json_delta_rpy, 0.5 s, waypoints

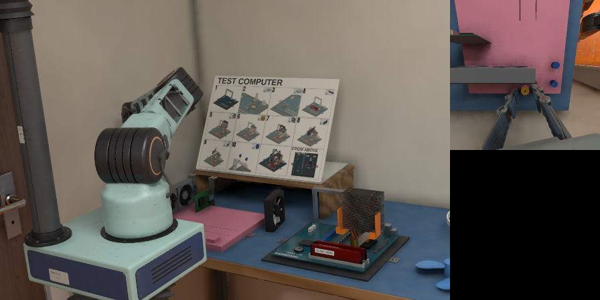R 535 425 32, 0 1 -100, -96 -26 -1, 34. Base. Camera -940 -894 726, 79 55 -27, 55 -83 -8

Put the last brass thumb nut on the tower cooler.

{"arm": {"rotation": {"roll": -0.2, "pitch": 0.4, "yaw": 0.0}, "grip": 0.10}, "base": {"forward": 0.2, "left": -0.1, "turn_left": 0.0}}
